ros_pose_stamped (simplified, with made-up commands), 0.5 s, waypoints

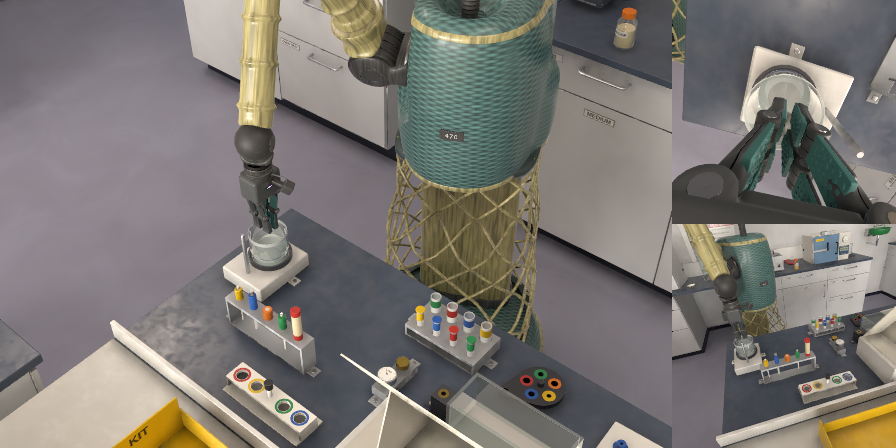R 539 -359 152, -1 0 -100, 91 -41 -1, 8. Base. Camera 1975 354 1556, -70 -26 -67, -31 95 -5
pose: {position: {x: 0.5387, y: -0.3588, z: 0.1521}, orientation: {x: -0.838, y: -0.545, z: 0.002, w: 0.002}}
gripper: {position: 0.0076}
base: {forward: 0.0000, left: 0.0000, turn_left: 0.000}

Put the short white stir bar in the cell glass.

pose: {position: {x: 0.5377, y: -0.3603, z: 0.0957}, orientation: {x: -0.839, y: -0.545, z: 0.002, w: 0.003}}
gripper: {position: 0.0000}
base: {forward: 0.0001, left: 0.0000, turn_left: 0.000}
